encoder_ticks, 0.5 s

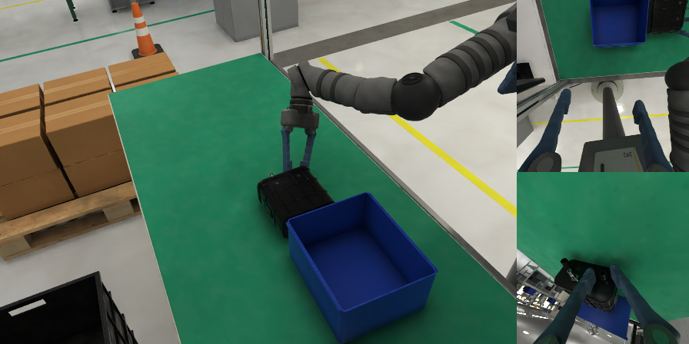R joints 77 -3 100 84 84 132 138, 572 -455 861, 43 47 -77, -89 10 -44, 31. L joints 165 -6 -144 94 -29 84 172, 416 -7 1232, 0 0 -100, -35 -94 0, 124. Camera 1021 268 1612, -32 -68 -66, -87 49 -9
2919,2013,3181,3004,3004,3554,3623,31,3929,1985,407,3118,1721,3006,4010,124

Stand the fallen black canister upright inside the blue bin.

2915,2010,3180,2999,3013,3548,3631,0,3929,1985,407,3118,1721,3005,4010,124
